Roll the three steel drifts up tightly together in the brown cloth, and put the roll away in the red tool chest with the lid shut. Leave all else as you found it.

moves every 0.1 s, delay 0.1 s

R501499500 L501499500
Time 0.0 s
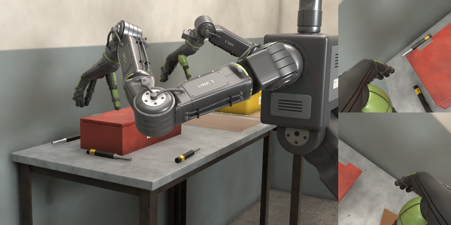C510 R506550703500600500415500552096t515488623i521606624m504606625r487607622l472604602e593533716 L452555593500600501586501448096t515512623i521394624m504394625r487393622l472396602e494548518

Lm500502500
Li498500500m500519499r500511501l500502501
Li496500500m500544485r500542494l502524507
Li495500500m502555462r502563467l506554496
Lm502541456r503551448l507561468
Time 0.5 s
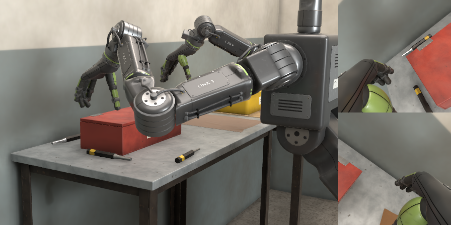C510 R506550703501600500415500552096t515488623i521606624m504606625r487607622l472604602e593533716 L452555593500600501586501448086t515512623i518395624m504428617r487422620l473411608e494548518

Li498500500m502518469l505539455
Ll501511465
Lm500501494l500499484
Rt500501500i500499500m500499500r500499500l500499500 Lm500500495r500500495l500499494
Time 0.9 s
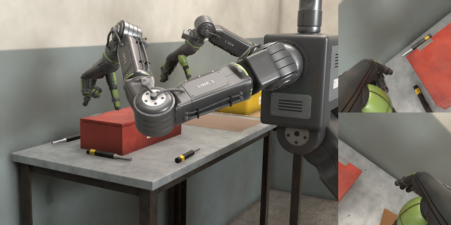C510 R506550703500600500415500552096t515488623i521606624m504606625r487607622l472604602e593533716 L452555593500600501586501448071t515512623i516395624m506457579r490460571l478461564e494548518

R515500504t500512501i500488501m500488500r500488500l500491505 L500500498500495500500l501500497
R536501511t500511501i500487501l500492504 L499502496500488501500
R551501516t500514501i500487501m500488500r500489500 L500504495500484501500
R555501517t500513500i500488500m500488500r500488500l501489503 L500504494500482500500
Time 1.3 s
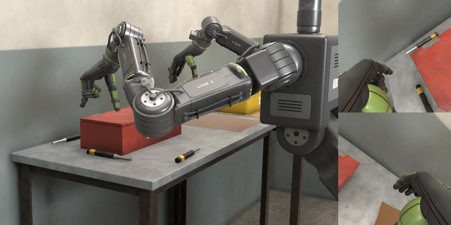C510 R515551707500600500415500552081t515499624i521593625m504596625r488596622l472596607e599533718 L451556592499600501591501458072t515512623i515395624m506456574r490460567l479461560e494548518

R553501517t500512500i500489500m500488500r500488500l500487502 L499504494499482500500
R552501517t500512500i500490500m500488500r500488500l500487501 L498505494499482500500
R552502516t500511500i500489500m500488500r500488500 L497505494500482501500
R553502516t500510500i500489500m500488500r500488500l500492499 L498505494500482501500r500499500
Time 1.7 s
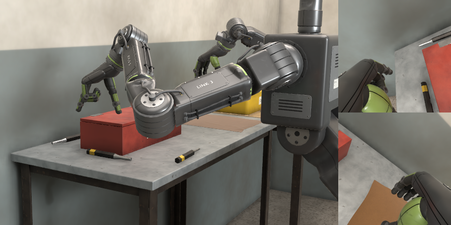C510 R538552714500600500415500552052t515513625i521580626m504581625r488581622l473580610e624532721 L451559589499600500599501484072t515512623i515395624m506456574r490460567l479461560e494549521

R553501516t500508500i500494500m500495500r500495500l500497500 L499505494499482500500e497499507
R553501516t500502500i500496500m500495500r500496500l500496500 L498504493499482500500e496494504
R552502516t500503500r500498500 L497504493500482501500e496491504
R552501516t501509498i500493499m500496499 L497505493500482501500e496491504
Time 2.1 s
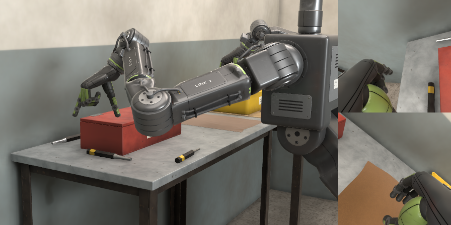C510 R563553723500600500415500552034t515522625i521571626m504571625r488572622l473574609e659522712 L450561586498600500599502514072t515512623i515395624m506456574r490460567l479461560e492548523

R539500512t500501500i500499500m500499500 L498507494500482500500e496490504
R518499505t500499500i500501500 L498508495500482500500e495485502
R503499501 L498509496499482500500e494478501
L498511496499482500500e494476502
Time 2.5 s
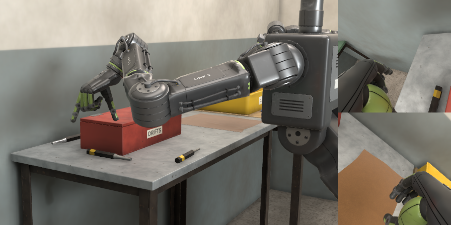C510 R573553726500600500414500552031t515524624i521569626m504570625r488571622l473573609e669516704 L449564585498600499593502537072t515512623i515394624m506456574r490460567l479461560e491544524

L499512497500482500500e495479503
L500513498500482500500e495481506
L500514499500482501500e495484509
L500515500500482501500e495485512
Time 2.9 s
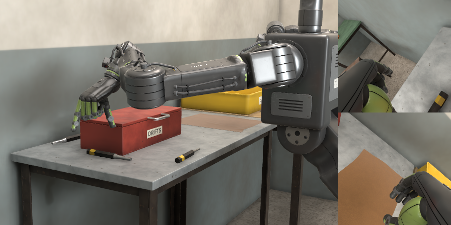C510 R573553726500600500415500552032t515523624i521570626m504570625r488571622l473573609e669516704 L448571584498600498577503563072t515512623i515395624m506456574r490460567l479461560e488533527

L501516500500482500500e496489512
L501516500500482500500e496492515
L501521500500483500500e497497514
L500527500500485500500e498499512
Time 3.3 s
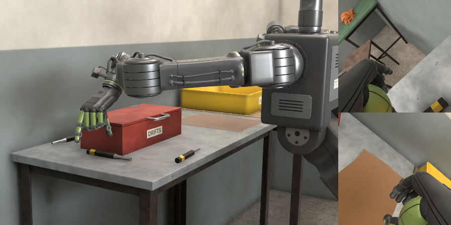C510 R573553726500600500415500552032t515523624i521570626m504570625r488571622l473573609e669516704 L448578584498600497560503580072t515512623i515394624m506456574r490460567l479461560e486530531

L500522499500490500500e498498510
L500510499
L501501499500499500500
hold
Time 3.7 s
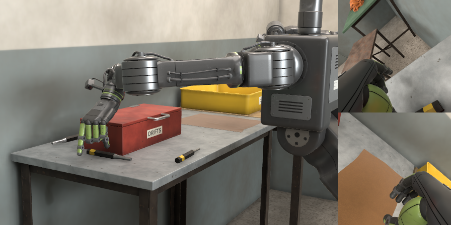C510 R573553726500600500415500552032t515523624i521570626m504570625r488571622l473573609e669517704 L448585584499600497550503586072t515512623i515394624m506456574r490460567l479461560e485529536

hold
hold
hold
R501499498 L500498498
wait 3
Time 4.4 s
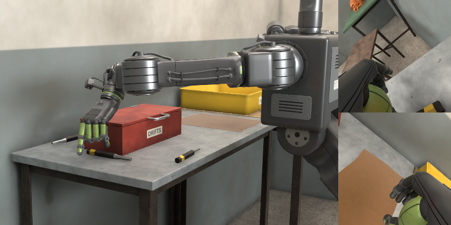C510 R573553726500600500415500552032t515523624i521570626m504570625r488571622l473573609e669517704 L448585584499600497550503586072t515512623i515394624m506456574r490460567l479461560e485529535

L502509501e500500502
L503517503500501501500e499499506
L500516498501501500500
L495508491
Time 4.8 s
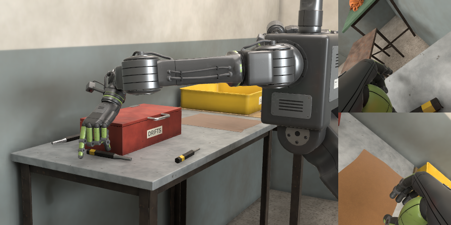C510 R573554726500600500415500552032t515523624i521570626m504570625r488571622l473573609e669517704 L449590585498600497551504586072t515512623i515394624m506456574r490460567l479461560e485529536

L492503485502500499500
L492502485502500499500
L495500490
L498499496501500500500t500498501
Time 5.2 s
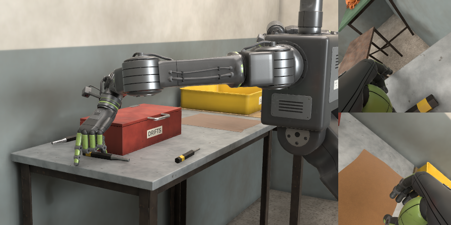C510 R573553726500600500415500552032t515523624i521570626m504570625r488571622l473573609e669517704 L446591580500600499551501586073t515514623i515394624m506456574r490460567l479461560e486530532

hold
Lt500498501
hold
hold
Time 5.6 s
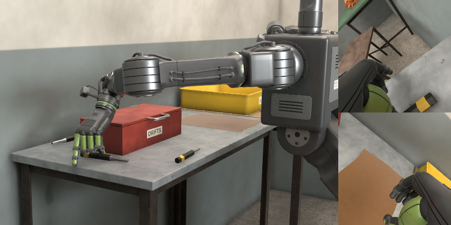C510 R573553726500600500415500552032t515523624i521570626m504570625r488571622l473573609e669517704 L446591579500600500551500586071t515512623i515394624m506456574r490460567l479461560e486530531

hold
L502497502501500499500t500490501i500505501
L504494504t500485500i500511501
L504492505502500499500t500486498i500513501
